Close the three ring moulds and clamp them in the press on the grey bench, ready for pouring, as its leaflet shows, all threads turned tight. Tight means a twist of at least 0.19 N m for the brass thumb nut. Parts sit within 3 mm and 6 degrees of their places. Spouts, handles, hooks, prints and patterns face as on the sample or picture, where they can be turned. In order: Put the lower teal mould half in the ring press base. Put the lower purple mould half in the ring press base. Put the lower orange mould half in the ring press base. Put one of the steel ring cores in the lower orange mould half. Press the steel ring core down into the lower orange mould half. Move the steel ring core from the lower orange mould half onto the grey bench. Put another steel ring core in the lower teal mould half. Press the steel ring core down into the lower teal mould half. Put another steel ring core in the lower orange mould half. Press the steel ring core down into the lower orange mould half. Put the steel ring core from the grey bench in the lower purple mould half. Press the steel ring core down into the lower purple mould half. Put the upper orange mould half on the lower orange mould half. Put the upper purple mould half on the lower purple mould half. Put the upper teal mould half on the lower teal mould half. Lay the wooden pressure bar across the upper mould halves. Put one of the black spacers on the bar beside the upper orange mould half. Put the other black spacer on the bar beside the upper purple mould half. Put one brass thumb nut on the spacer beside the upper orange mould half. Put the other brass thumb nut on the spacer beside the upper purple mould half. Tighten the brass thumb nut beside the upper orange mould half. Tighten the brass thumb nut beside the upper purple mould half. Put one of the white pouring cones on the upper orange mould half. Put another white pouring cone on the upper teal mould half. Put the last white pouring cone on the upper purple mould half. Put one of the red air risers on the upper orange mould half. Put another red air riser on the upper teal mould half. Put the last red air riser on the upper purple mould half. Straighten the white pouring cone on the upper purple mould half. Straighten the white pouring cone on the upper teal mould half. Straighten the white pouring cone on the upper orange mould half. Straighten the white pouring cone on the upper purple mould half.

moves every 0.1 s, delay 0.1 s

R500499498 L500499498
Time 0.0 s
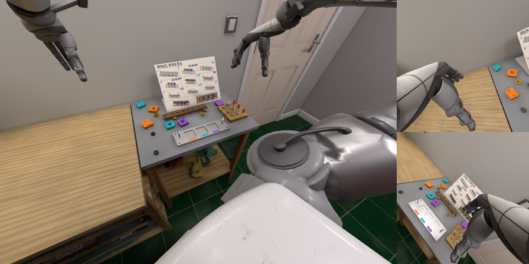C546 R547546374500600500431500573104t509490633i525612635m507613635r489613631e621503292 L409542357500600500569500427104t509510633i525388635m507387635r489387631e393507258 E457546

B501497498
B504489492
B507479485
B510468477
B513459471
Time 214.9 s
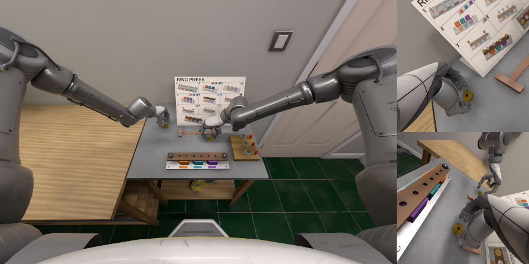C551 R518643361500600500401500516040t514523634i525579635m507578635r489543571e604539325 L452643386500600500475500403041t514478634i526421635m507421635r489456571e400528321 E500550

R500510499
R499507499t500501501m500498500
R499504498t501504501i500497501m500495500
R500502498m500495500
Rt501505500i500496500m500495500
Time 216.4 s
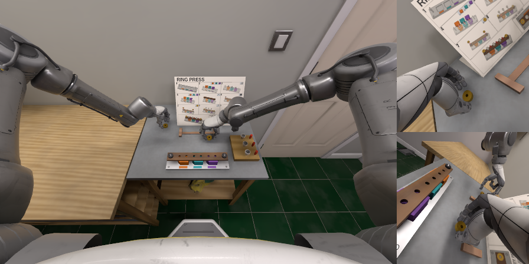C551 R516644360500600500400500508022t515530634i526568636m507569635r489543570e601539326 L452643386500600500475500403041t514478634i526421635m507421635r489456571e399528321 E500550

R462482472500482499500t503528490i498487496m499485494r500500497e477503510
R459482471500482500500t503528490r500500497e475502510
R458483470499482500500t503528490r500500497e473505510
R458485469499482500500t503528490r500501497e470506510
R458485470500482500500t503528490r500501497e466507510
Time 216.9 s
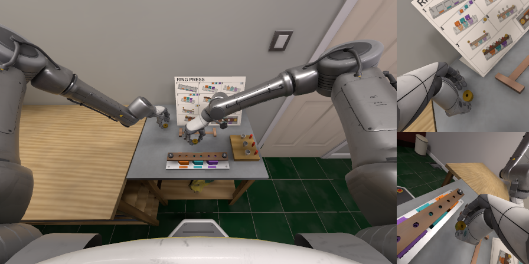C551 R496634346501600500403501474020t515532634i526567635m507569635r489543566e590538330 L452643386500600500475500403041t514478634i526421635m507421635r489456571e400528321 E500550

R459485471500482500500t503528490r500501497e465509509
R462487472500482501500t503528490r500501497e466509507
R467491476500482501500t503528490e466512506
R474495481499483500500t502528490r500501499e471515504
R484501487499485500500t502528490m499485493r500502499
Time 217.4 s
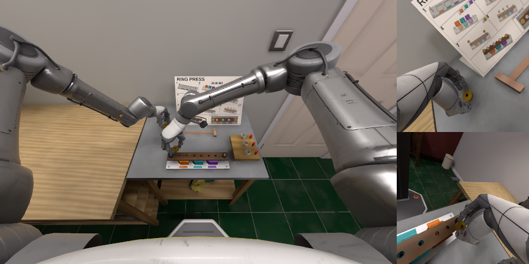C551 R475628331501600501418501443020t515532634i526567635m507569635r489545561e572540335 L452643386500600500475500403041t514478634i526421635m507421635r489456571e400528321 E500550

R493506493500488501500t502528490
R499505497500493501500t502528490
Rt502528490
Rt502528490
Rt502528490
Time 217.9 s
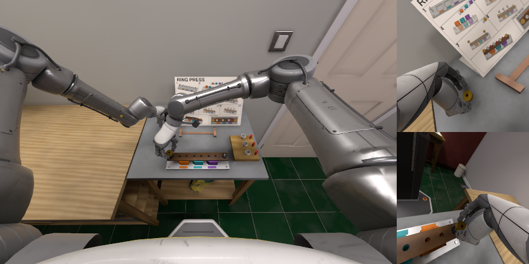C551 R470630328500600500430500429020t515532634i526567635m506569635r489547560e565547335 L452644386500600500475500403041t514478634i526421635m507421635r489456571e400528321 E500550

Rt502528490
Rt502528490
R501499500t502528490
R502499501t502528490
Rt502528490
Rt502528490
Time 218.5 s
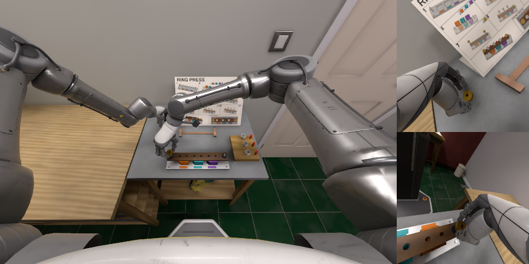C551 R470630328500600500429500429020t515532634i526567635m506569635r489547560e565547335 L452644386500600500475500403041t514478634i526421635m507421635r489456571e400528321 E500550

Rt502528490
Rt501528490
R501499498t501528490
R502501497500500501500t501528490
R503502497500500502500t501528490
R502502498t501528490
R501502499500500501500t501528490
R500503499t501528490
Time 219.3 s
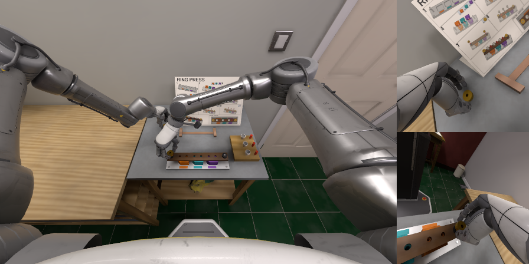C551 R471631328499600500430499429020t515531634i526567635m506569635r489547560e567548335 L452644386500600500475500403041t514478634i526421635m507421635r489456571e400528321 E500550

Rt501528490
R501500499t501528490
Rt501528490
Rt501528490
Rt501528490
R501500499500503500500t501528490
R501500499500511500500t501528490
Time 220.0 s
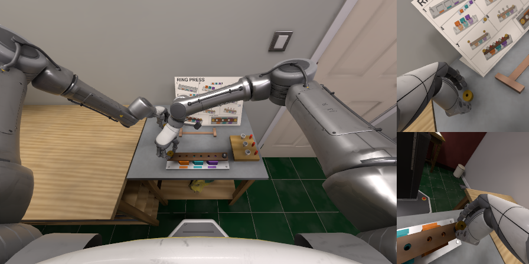C551 R471632328498600500430499429020t515531634i526567635m506568635r489547560e567549335 L452644386500600500475500403041t514478634i526421635m507421635r489456571e400528322 E500550

R501500499500517500500t500528490e505486500 L501501499
R501500499500519500500t500528490 L501507500
R500501499500520500500t500528490 L500510500500501501500e498517502
R500501499501520500500t500528490 L500509500e497515501
R501500500501519500500t500516496i499493498m501492498 L500506500t501497500i500503500m500503500e498512501
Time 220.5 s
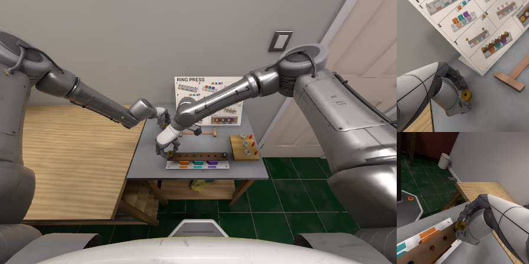C551 R470632328498600500412499452020t515531634i526567635m506568634r489547560e568540335 L452646386500600500475500403041t514477634i526421635m507421635r489456571e399531322 E500550

R501500498500519500500t500502500i500499500m500499500e504493499 L500503500t501495500i500505500m500505500e499509501
R501500498500515500500t500499500i500501500m499500500 L500501500t501495500i500505500m500505500
R502500499500508501500m499501500 Lt501496500i500505500m500505500
R502500499t500500499i500501500m500501500 Lt501496500i500505500m500505500
R501499498i500501500m500501500 Li500505500m500505500
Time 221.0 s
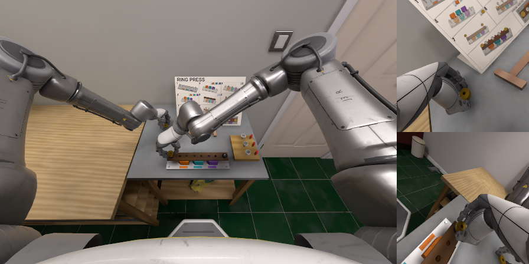C551 R470632328499600501402499478024t515529635i526568635m505570635r489547560e571537334 L452649386499600500475500403030t515472634i526426635m507426635r489456571e398535322 E500550

R500495498t499496500i500504500m500504500 L500499498t501496500i500505500m500505500
R501487499t499494500i499509500m500509500r500498505 Lt500499500i500501500m500501500
R505483499500501500500t499495500m501508500r500497507 L502496498500501500500t501490498i499504499m500504498r500500499
R511484499500502500500m501504500r500497508 L503489497500503500500t502479494i498509497m499509496r500500497e497499498
R521487501500502500500m501500500r500499506 L508485494500507500500t503471490i498513495m499513494e492498495
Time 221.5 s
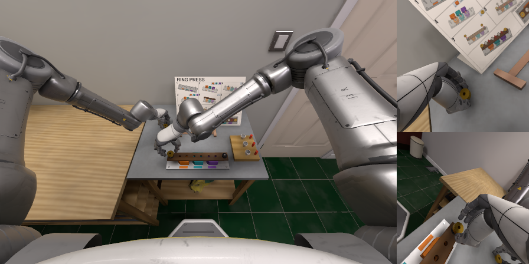C551 R471628328499600501402499479037t514524634i525576636m506578635r489545564e573534334 L452648386500600500474500403025t515471634i526430636m507430636r489456571e398534321 E500550

R533491503500502500500r500499504 L517484488500510500500t503473490i498513495r500500497e492499495
R543495503499502500500 L528485480500512500500t503473490i498515495m500515494r500500497e497499498
R549497504499503500500t500501500r500500502 L537487473500513500500t502473490i498514496r500500497e504497502
R553498505500503499500r500500501 L542488469500514500500t502473491r500500497e512494506
R553499505500502499500 L544489467500514500500t502473490r500499497e516494508
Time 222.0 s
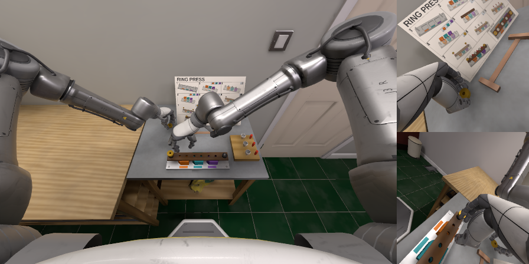C551 R490623330498600501401498484039t514523634i525578636m507578635r489543571e589527329 L463641378500600500457500410021t516468634i526432635m507431635r489456566e395532319 E500550

R553499505500502499500 L545489467500513500500t502473490r500499497e521494510
R552498505500502499500e529480480 L545490467500513500500t502473490r500499497e523493510
R552498505499502499500 L545490467500513500500t502473490r500499497e526494511
R553499505499502498500 L544490467500513500500t502473490e526494510
R553499505500502498500 L545489467499513499500t502473490r500499499e528493510
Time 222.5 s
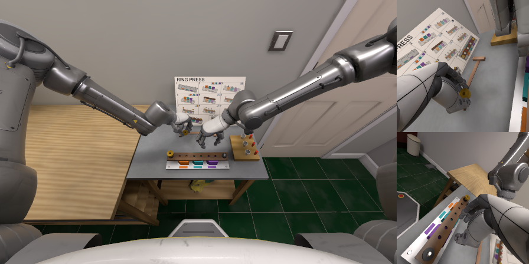C551 R518622334498600501401498488038t514524634i525578636m507578635r489543571e609518317 L487636361499600501435500424021t515468634i526432635m508431635r489455562e405528324 E500550

R553499505500502499500 L545489467499513499500t502473490
R553499506500503499500 L544489467500514500500t502473490
R553499506e533511469 L544491467500514500500t502473490
R551498506499502498500e527507471 L544490467500513500500t502473490
R549498506499502499500e523507473 L542491468500513500500t502473490
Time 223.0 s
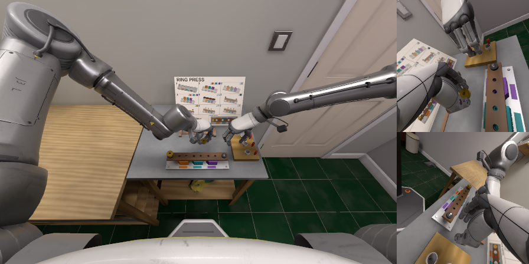C551 R547622338499600501400499493038t514524634i525578636m507578635r489543571e631523300 L511630343499600501418500442021t515468634i526432635m508431635r489454561e422524329 E500550

R546498505499502499500e518506477 L538493470500513499500t502473490
R539498505500502499500e513505482 L532496475499513499500t502473490
R530499504500503498500e509501486 L523500481499513500500t502473490
R520499503 L513505489500513500500t502473490
R512499501499502499500 L505506495500511499500t502473490
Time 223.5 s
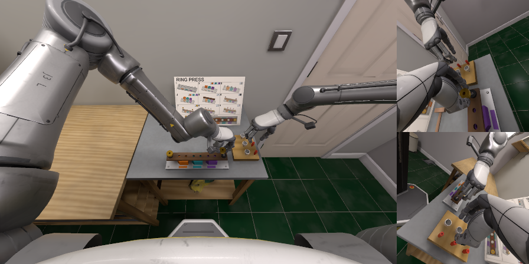C551 R570622341500600501400500497038t514524634i525578636m507578635r489543571e641525287 L530628329499600500407499464021t515468634i526432635m508431635r489454561e439521332 E500550

R505498500 L501504498t502473490
Lt502473490
Lt502473490
L499498499t502473490
Lt502473490
